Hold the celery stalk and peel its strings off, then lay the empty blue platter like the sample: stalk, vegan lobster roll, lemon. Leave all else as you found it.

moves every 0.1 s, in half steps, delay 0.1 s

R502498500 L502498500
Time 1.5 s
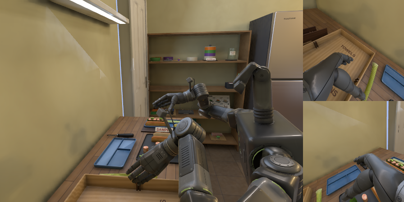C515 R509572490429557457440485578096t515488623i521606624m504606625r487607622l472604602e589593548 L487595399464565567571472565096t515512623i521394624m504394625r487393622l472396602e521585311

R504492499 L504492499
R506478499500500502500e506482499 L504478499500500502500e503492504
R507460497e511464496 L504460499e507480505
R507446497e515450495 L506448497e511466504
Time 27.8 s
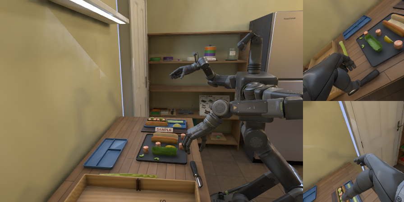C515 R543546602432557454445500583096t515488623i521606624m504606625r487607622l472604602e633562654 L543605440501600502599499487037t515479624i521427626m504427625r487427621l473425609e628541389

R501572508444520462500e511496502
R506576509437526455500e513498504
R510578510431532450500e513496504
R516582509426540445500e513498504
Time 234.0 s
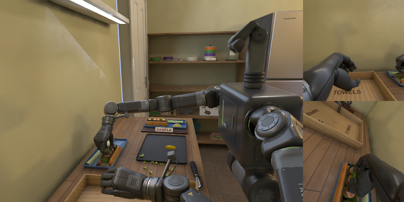C515 R441620460510599498465501406011t517527607i518562608m506543568r490541561l478540555e515572509 L465599382445557561580558517029t515475625i521431626m504431625r488430621l473428609e554577292

R502494502i500501500
R502492502t500498500i500502500
R502482502t500497500i500505500m500500501r500500501
R502470502t499494500i499510500m500500503r500500502l500500502
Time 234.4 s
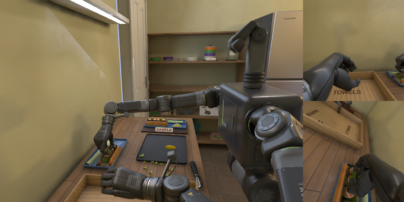C515 R441619460510599498465501406013t517525607i518563608m506543568r490541561l478540555e515571509 L465599382445557561580558517029t515475625i521431626m504431625r488430621l473428609e554577292

R511454506500492502500t500496500m500500504r500499503
R524446508500482502500t500499500i499505499m500500504r500499503
R539460511500472500500l500500502
R550484515500466500500r500500502
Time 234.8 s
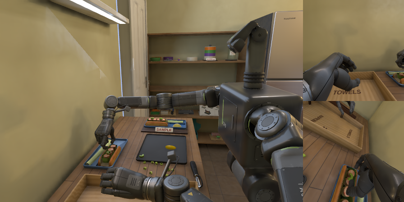C515 R444610461509600499473501404021t517521607i517572608m506543573r490540564l478540557e515569511 L465599382445557561580558517029t515475625i521431626m504431625r488430621l473428609e554577292

R554500516498460500500m500500501
R556504518498460500500l501499501
R556506516500460498500l501499501
R556506516500460498500
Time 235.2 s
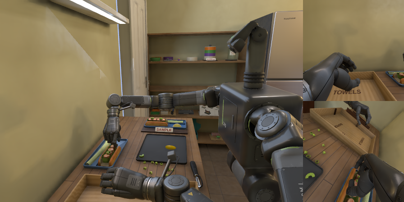C515 R454610464509600501499501400021t517522607i517572607m506543574r490540566l479540559e518570515 L465599382445557561580558517029t515475625i521431626m504431625r488430621l473428609e554577292

R554508514500460500500
R554508516500460500500e509502517
R554506516500460500500
R554504516500460500500
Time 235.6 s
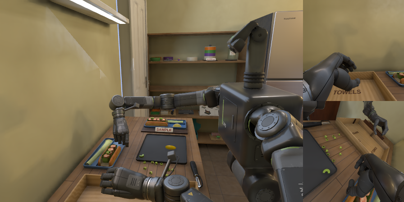C515 R466612467508600503529501404021t517522607i517572607m506543574r491540566l479539559e521571519 L465599382445557561580558517029t515475625i521431626m504431625r488430621l473428609e554577292

R556506516500460498500
R556508516500460498500
R552506515500462500500
R545506514500468500500
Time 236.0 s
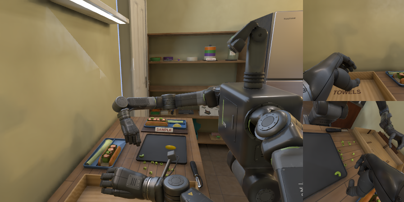C515 R475614470507600505551501414021t517522607i517572607m506543574r491540566l479539559e523572521 L465599382445557561580558517029t515475625i521431626m504431625r488430621l473428609e554577292

R534502510500476500500
R522502506500484498500
R511500504
hold
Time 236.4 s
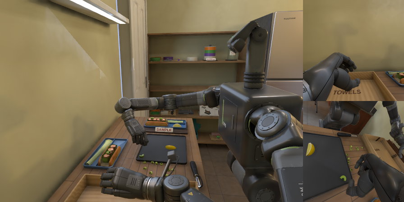C515 R481615471507600506564500423021t517522607i517572607m506543574r491540566l479539559e524573523 L465599382445557561580558517029t515475625i521431626m504431625r488430621l473428609e554577292

hold
hold
R502508502t500501500
R504520501498498502500t500503499i500498499m500500498r500500499l500500499
R505540503t500502500i500498500m500501500r499500500l500499500
